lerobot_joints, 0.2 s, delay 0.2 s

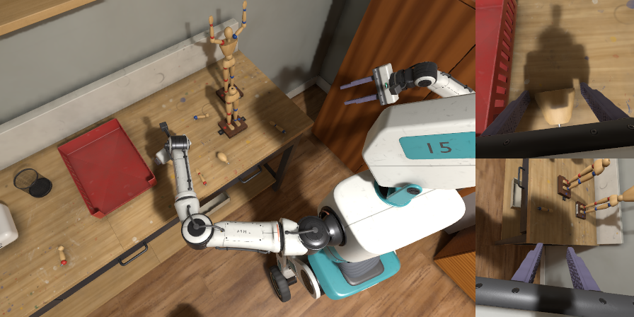R joints 90 64 -60 121 95 -72 -44, 476 -157 225, 50 50 -71, 79 8 61, 50. L joints 88 71 -90 79 74 -64 -146, 586 550 20, 44 18 -88, 37 -93 0, 106. Torso joints 318. Base. Camera -29 505 1040, 43 -19 -88, -36 -93 2
{"right_j1.pos": 90.1, "right_j2.pos": 63.9, "right_j3.pos": -59.5, "right_j4.pos": 121.4, "right_j5.pos": 94.9, "right_j6.pos": -72.4, "right_j7.pos": -44.1, "right_grip.pos": 39, "left_j1.pos": 88.2, "left_j2.pos": 70.6, "left_j3.pos": -90.4, "left_j4.pos": 78.9, "left_j5.pos": 74.0, "left_j6.pos": -63.5, "left_j7.pos": -146.0, "left_grip.pos": 83, "t1.pos": 318.4, "forward.pos": 0.0, "left.pos": 0.0, "turn_left.pos": 0.0}

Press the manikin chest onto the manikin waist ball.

{"right_j1.pos": 90.0, "right_j2.pos": 63.9, "right_j3.pos": -59.5, "right_j4.pos": 121.5, "right_j5.pos": 94.9, "right_j6.pos": -72.4, "right_j7.pos": -44.1, "right_grip.pos": 39, "left_j1.pos": 87.9, "left_j2.pos": 70.5, "left_j3.pos": -90.4, "left_j4.pos": 78.5, "left_j5.pos": 74.3, "left_j6.pos": -63.2, "left_j7.pos": -146.1, "left_grip.pos": 31, "t1.pos": 318.4, "forward.pos": 0.1, "left.pos": 0.0, "turn_left.pos": 0.0}
